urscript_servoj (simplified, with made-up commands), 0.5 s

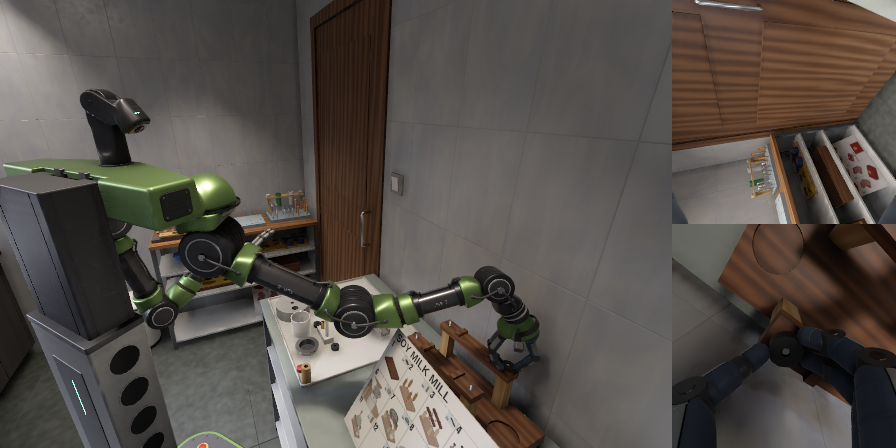R joints 64 55 55 -13 -72 -160, 380 -892 174, 0 0 -100, -10 99 0, 24, tips 0 -21 143, 12 20 146, -12 21 146. L joints -18 5 127 -2 -101 -2, 598 58 191, 90 -28 -33, -30 14 -94, 126, tips 0 103 127, 12 -102 129, -12 -102 129. Torso joints 558. Base. Camera -381 -786 805, 83 43 -36, 46 -89 -1
right: servoj([1.1199, 0.9627, 0.9581, -0.2309, -1.2536, -2.7983])
right: rq_move(207)
right: set_thumb([0.000, -0.021, 0.143])
right: set_index([0.012, 0.020, 0.146])
right: set_middle([-0.012, 0.021, 0.146])
left: servoj([-0.3083, 0.0943, 2.2109, -0.0267, -1.7639, -0.0327])
left: rq_move(0)
left: set_thumb([0.000, 0.103, 0.127])
left: set_index([0.012, -0.102, 0.129])
left: set_middle([-0.012, -0.102, 0.129])
set_torso([0.558])
set_base([0.000, 0.000, 0.0000])

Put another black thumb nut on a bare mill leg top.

right: servoj([1.1000, 0.9867, 0.9099, -0.3669, -1.2953, -2.5855])
right: rq_move(249)
right: set_thumb([0.000, 0.010, 0.127])
right: set_index([0.012, -0.007, 0.135])
right: set_middle([-0.012, -0.007, 0.134])
set_base([0.000, 0.000, -0.0005])
